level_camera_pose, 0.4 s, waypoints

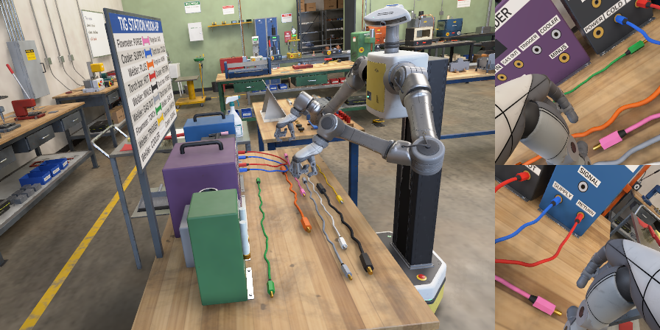R 149 565 1778, 0 100 0, -100 0 0, 16, tips 16 28 123, 18 74 124, 6 47 80, -11 43 71. L 173 564 1282, 0 100 0, 99 0 11, 16, tips 16 -28 122, 18 -74 123, 6 -47 80, -11 -43 71. Base. Camera 650, -3 36 93, 100 9 0
R537641694500600500400500500016t500500500i500500500m500500500r500500500 L543641571500600500599500511016t500500500i500500500m500500500r500500500 B500500500

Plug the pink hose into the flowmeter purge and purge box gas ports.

R537648691500600500400500499015i500499500 L543647574500600500600500508011t500495499i501505499m500500499r500500499
